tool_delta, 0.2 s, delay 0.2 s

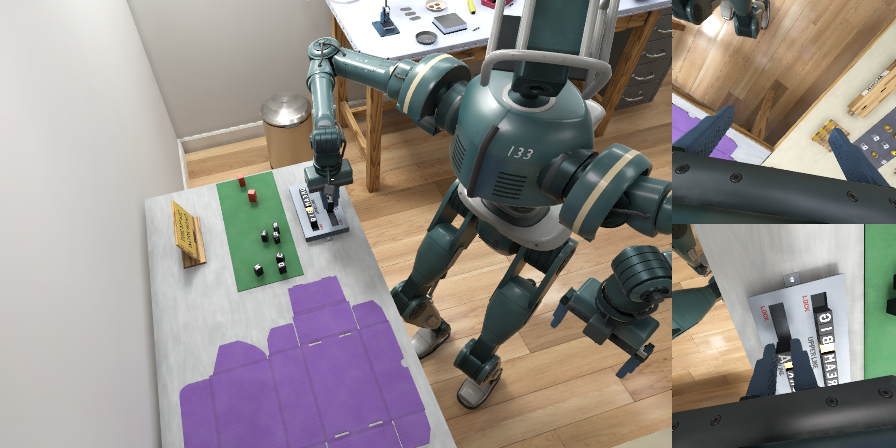R -54 971 880, 0 100 1, -96 0 -28, 17. L 387 790 383, 0 100 0, 66 0 -75, 110. Base. Camera 1031, -3 77 64, 100 4 0

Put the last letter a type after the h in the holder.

R500500510500500500492 L500500500 B500500500
